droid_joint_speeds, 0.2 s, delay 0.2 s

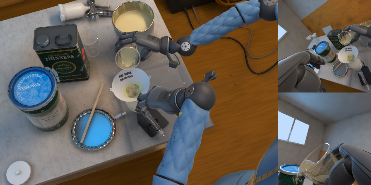R joints 91 34 -111 81 151 32 -27, 727 -126 360, 62 50 -60, 73 -11 67, 50, tips 16 11 123, 26 77 124, 6 76 125, -15 79 121. L joints 110 26 -80 108 73 -97 79, 484 63 500, 0 0 -100, -100 0 0, 96, tips 17 13 122, 29 -106 123, 6 -107 125, -18 -107 121. Torso joints 447. Camera 286 466 1482, 26 -38 -89, -89 -45 -6

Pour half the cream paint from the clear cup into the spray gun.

[0.01, 0.00, -0.01, 0.01, 0.02, 0.00, 0.00, 0.64, 0.000, 0.000, 0.000, 0.000, 0.000, 0.000, 0.000, 0.000, 0.000, 0.000, 0.000, 0.000, 0.00, 0.00, 0.00, 0.00, 0.00, 0.00, 0.00, 0.00, 0.000, 0.000, 0.000, 0.000, 0.000, 0.000, 0.000, 0.000, 0.000, 0.000, 0.000, 0.000, 0.000]
